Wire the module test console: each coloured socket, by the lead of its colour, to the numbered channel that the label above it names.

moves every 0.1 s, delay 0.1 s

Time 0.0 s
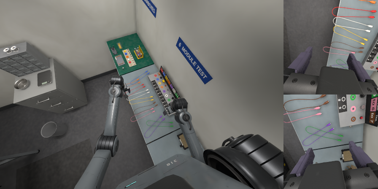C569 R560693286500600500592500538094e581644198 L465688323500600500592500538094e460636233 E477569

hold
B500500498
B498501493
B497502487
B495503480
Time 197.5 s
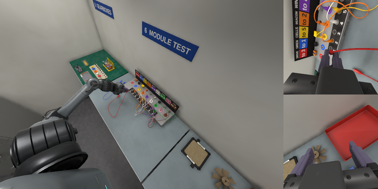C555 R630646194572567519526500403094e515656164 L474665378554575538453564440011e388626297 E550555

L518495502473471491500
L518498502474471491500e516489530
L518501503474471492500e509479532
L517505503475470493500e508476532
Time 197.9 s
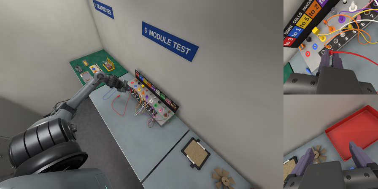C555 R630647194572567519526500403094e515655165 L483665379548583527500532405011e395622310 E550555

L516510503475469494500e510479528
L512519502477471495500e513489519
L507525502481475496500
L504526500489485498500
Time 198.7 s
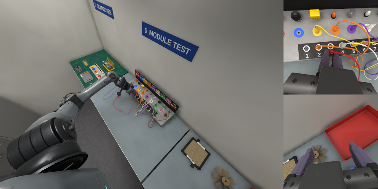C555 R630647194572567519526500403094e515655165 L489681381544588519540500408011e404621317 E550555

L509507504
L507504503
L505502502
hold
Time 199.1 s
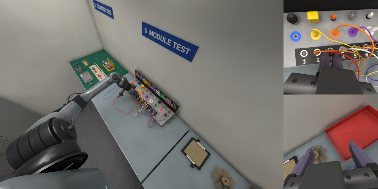C555 R630647194572567519526500403094e515656165 L492683382544588519540500408011e407622318 E550555

hold
hold
L499501501
L499503501
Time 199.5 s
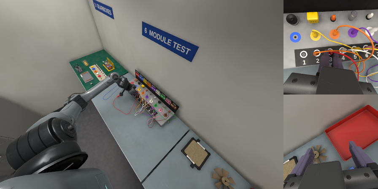C555 R630647194572567519526500403094e515656165 L492683382544588519540500408011e407622318 E550555

L500505500
L500506500
L500506500
L499505499
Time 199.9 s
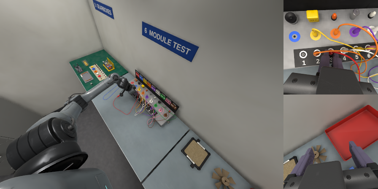C555 R630647194572567519526500403094e515655165 L492685382544588519540500408011e408623318 E550555

L499506499
L498507498
L498508498
L497510497
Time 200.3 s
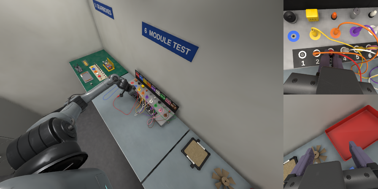C555 R630647194572567519526500403094e515656165 L492687382545587520540500408011e407624317 E550555

L497511497
L496511496
L496512496
L495515495
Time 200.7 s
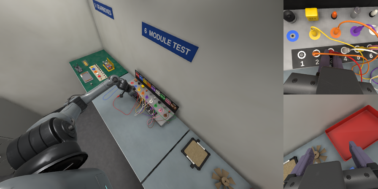C555 R630647194572567519526500403094e515656165 L492688382546586520540500408011e406624316 E550555

L495517494
L499501498499500502500
hold
hold
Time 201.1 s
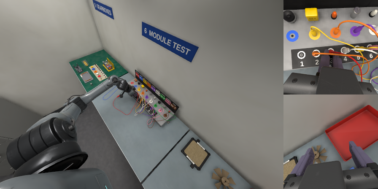C555 R630647194572567519526500403094e515656165 L492687382545587520540500408011e407624317 E550555

hold
hold
hold
L499499500499499502500
L500498501
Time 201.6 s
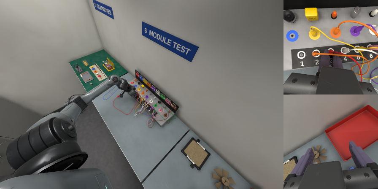C555 R630647194572567519526500403094e515656165 L492688382545587520540500408011e407624317 E550555

hold
hold
L500498501500500500514
hold
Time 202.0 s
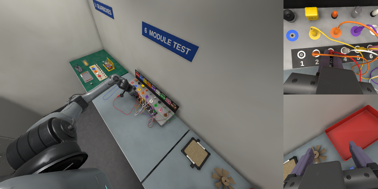C555 R630647194572567519526500403094e515655165 L492688382543588519541500409011e408624318 E550555

hold
hold
hold
hold
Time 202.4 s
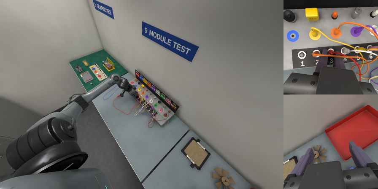C555 R630647194572567519526500403094e515656165 L492687382543588519541500409025e408624318 E550555

hold
hold
hold
hold
L498498499
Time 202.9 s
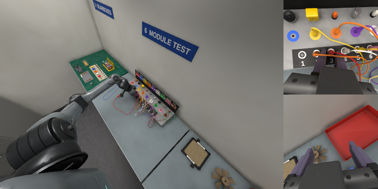C555 R630647194572567519526500403094e515656165 L492687382543588519541500409025e408624318 E550555

L496494498
L493487497
L490481496501502500500
L484474494507509501500
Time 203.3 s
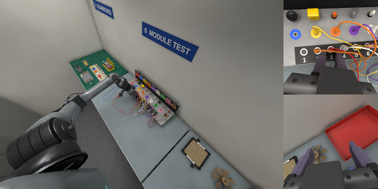C555 R630647194572567519526500403094e515655165 L489682381544588520540501408025e404621318 E550555

L479470491513517502500
L475474491519524504500
L474482493523529505500e464484480
L475490494525530507500e468490475
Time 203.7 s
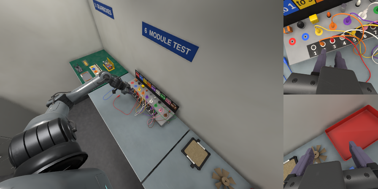C555 R630647194572567519526500403094e515656165 L477670377548583529501532405025e388613312 E550555

L475495495525530508500e472494472
L475499496526529509500e474496470
L475501497527528510500
L475502497527528511500
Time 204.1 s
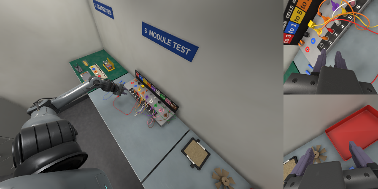C555 R630647194572567519526500403094e515655165 L468670376551577538462559429025e377610299 E550555

L476502498527527512500
L476503498528527513500e485499469
L476504498528526514500e489506466
L476505498528525515500e494513464
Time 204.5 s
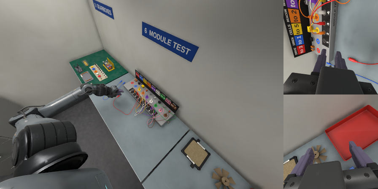C555 R630647194572567519526500403094e515655165 L455671375554569548427567486025e370610286 E550555

L476505498529524516500e498517462
L475506498529523517500e501517462
L474507498529522518500e502513466
L474511499529521518500e502509471
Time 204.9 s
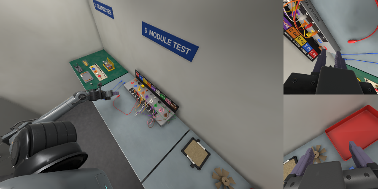C555 R630647194572567519526500403094e515656165 L444674374556559558417541538025e370616271 E550555

L474517498529520519500e503508475
L479523497526517518500e503507482
L484527496523514516500e503505490
L491524497514508510500
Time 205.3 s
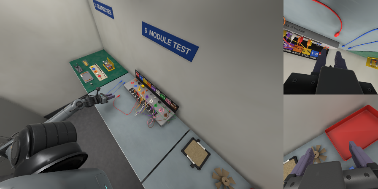C555 R630647194572567519526500403094e515655165 L436683373557551564423505564025e371619263 E550555

L495519498505503504500
L499510499
hold
L500500500
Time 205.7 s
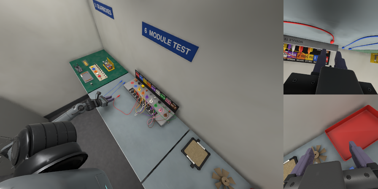C555 R630647194572567519526500403094e515655165 L435688372557550565425500566025e372620263 E550555

hold
L501500501
L503502505
L507505510500501500500
L513509518500502500500
L517512524500503499500
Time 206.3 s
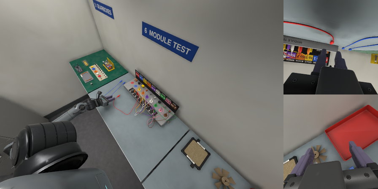C555 R630647194572567519526500403094e515655165 L438690377558550564426500567025e374623268 E550555

L517512522
L513512517500501500500
L509511510
L505509506
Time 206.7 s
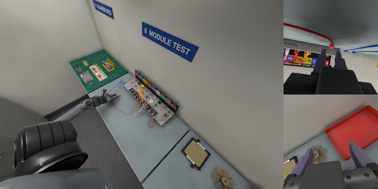C555 R630647194572567519526500403094e515656165 L444695385560550563428500569025e379626277 E550555

L503506503
L501504502
L501502501
hold
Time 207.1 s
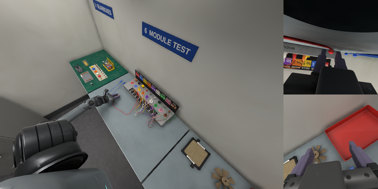C555 R630647194572567519526500403094e515656165 L445697386560550563428500569025e380628279 E550555

hold
L500500500500500500475
hold
hold
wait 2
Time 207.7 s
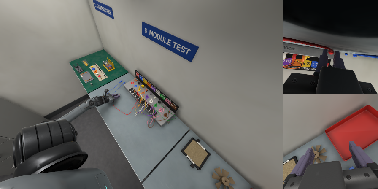C555 R630647194572567519526500403094e515656165 L445697386560550563428500569011e380628279 E550555

hold
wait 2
L500493500
L500484500e495495496
L500468500e490490495
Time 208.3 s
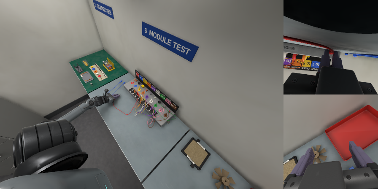C555 R630647194572567519526500403094e515655165 L445694386560550563428500569011e379627278 E550555

L500457501498500499500e486485496
L504456505489494493500
L509461510480488486500
L513471514474484483500
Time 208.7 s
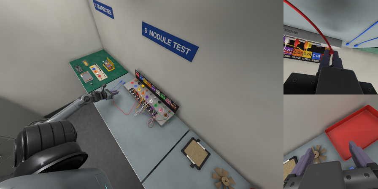C555 R629647194572567519526500403094e515655165 L446678387560553561424513563011e376622279 E550555

L515481517472481483500
L516488519471479483500
L516493518471479483500
L516496518471478484500
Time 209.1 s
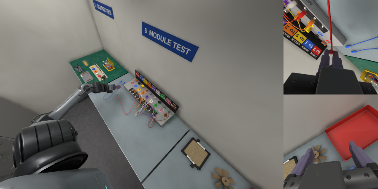C555 R630647194572567519526500403094e515655165 L453670394558562553420554525011e382623291 E550555

L515497518472477485500
L515496518472476486500e526504530
L514497517472475486500
L514497517472474487500
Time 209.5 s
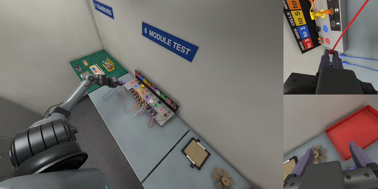C555 R630647194572567519526500403094e515655165 L460669402555570545435570471011e393625305 E550555

L514497518472474488500
L515497519473473489500
L515498519474472491500
L515501518474472492500
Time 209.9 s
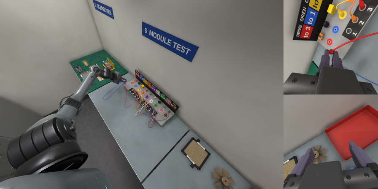C555 R630647194572567519526500403094e515655165 L466668410552578536468556424011e406621319 E550555

L515504519474471492500
L515509518475470492500
L515515517476470494500
L513523513478472495500
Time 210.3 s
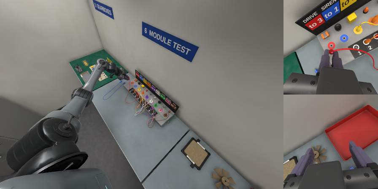C555 R630647194572567519526500403094e515655165 L473672419547585525518518403011e423614330 E550555

L510526510481476496500
L507524505489485498500
L504518502
L501513500
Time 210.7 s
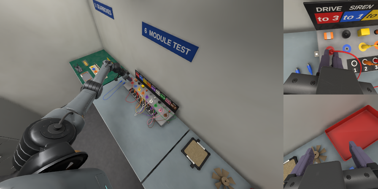C555 R630647194572567519526500403094e515656165 L477681421545587520541500409011e433609335 E550555

L500507500500500500500
L500503501
hold
hold
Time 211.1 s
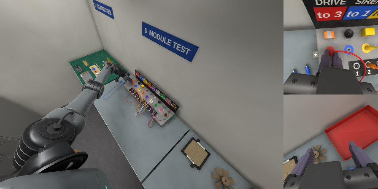C555 R630647194572567519526500403094e515655165 L477683422545587520541500409011e434609336 E550555

hold
L500501500
L500503499
L500505499
L500506500
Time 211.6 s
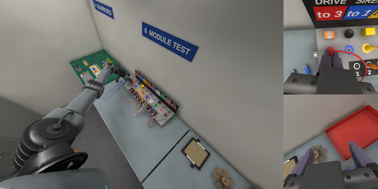C555 R630647194572567519526500403094e515655165 L477684421545587520541500409011e435609335 E550555

L500506500
L500505499
L499506499
L499507498
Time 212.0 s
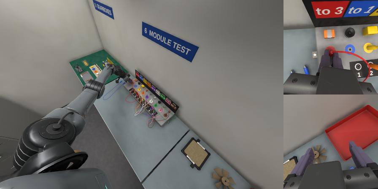C555 R630647194572567519526500403094e515655165 L477686421545587520541500409011e435609335 E550555

L498509498
L498510497
L497512497
L497513496
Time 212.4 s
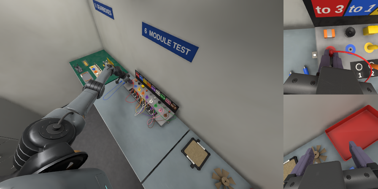C555 R630647194572567519526500403094e515656165 L477688421546586520540500409011e435609335 E550555

L497514495
L496514495
L496517494
L499501498499500502500
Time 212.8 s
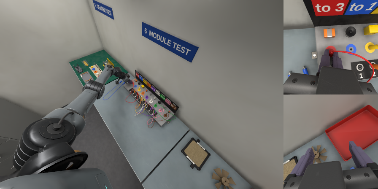C555 R630647194572567519526500403094e514656165 L477688421548585521540500408011e435609335 E550555

hold
hold
hold
hold
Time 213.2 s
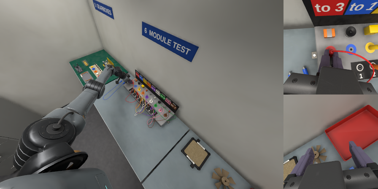C555 R630647194572567519526500403094e515656165 L477688421546586520540500408011e435609335 E550555

hold
L499500499499500502500
L500499500
hold
L500499500
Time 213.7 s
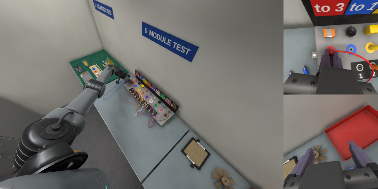C555 R630647194572567519526500403094e515655165 L477688421544587520540500409011e436608336 E550555

hold
hold
L500499500500500500514
hold
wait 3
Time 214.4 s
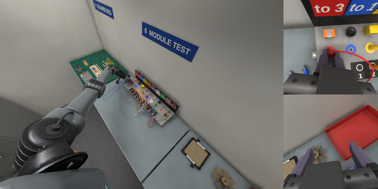C555 R630647194572567519526500403094e515655165 L477688421544587520540500409025e436608336 E550555

hold
L500500500
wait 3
L498497499
L497494499
